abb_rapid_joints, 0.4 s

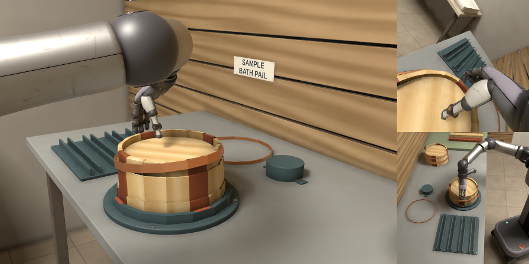R joints 103 43 74 79 -62 -60 -37, 567 -116 125, -5 -11 -99, 41 90 -12, 81, tips 13 -11 103, 18 90 104, 3 89 105, -11 90 102. Torso joints 725. Base. Camera -98 -646 380, 82 50 -29, 52 -85 0
MoveAbsJ [103.2,42.7,73.8,78.7,-61.5,-60.0,-37.0], vmax, fine, tool0;
g_MoveTo 80.6;
Set_thumb [13.0,-10.6,103.1];
Set_index [18.1,89.5,103.8];
Set_middle [3.3,89.4,105.2];
Set_ring [-10.7,90.4,102.2];
Set_torso [724.8];
Set_base [0.0,0.0,0.0];

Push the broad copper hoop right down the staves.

MoveAbsJ [104.2,31.1,67.4,69.7,-65.5,-67.9,-31.2], vmax, fine, tool0;
Set_thumb [13.2,-10.5,103.7];
Set_middle [3.4,89.6,105.1];
Set_ring [-10.2,90.0,101.7];
